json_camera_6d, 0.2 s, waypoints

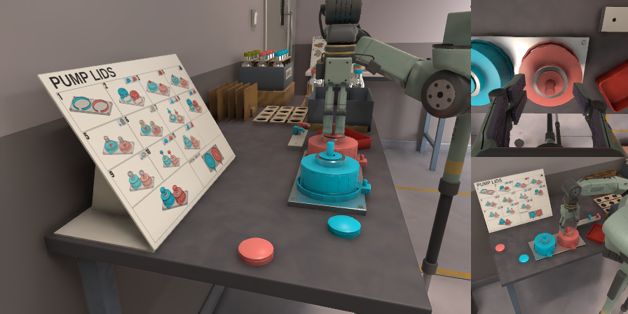R 228 -79 777, 3 94 35, 29 -34 89, 68. Base. Camera 315, -2 -94 -35
{"arm": {"position": [0.228, -0.079, 0.777], "rotation": [-0.956, -0.077, 0.282, 0.291, -0.342, 0.894], "gripper": 0.068}, "base": [0.000, 0.000, 0.000]}

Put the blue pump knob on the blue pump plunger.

{"arm": {"position": [0.225, -0.097, 0.759], "rotation": [-0.956, -0.082, 0.282, 0.293, -0.345, 0.892], "gripper": 0.065}, "base": [0.000, 0.000, 0.000]}
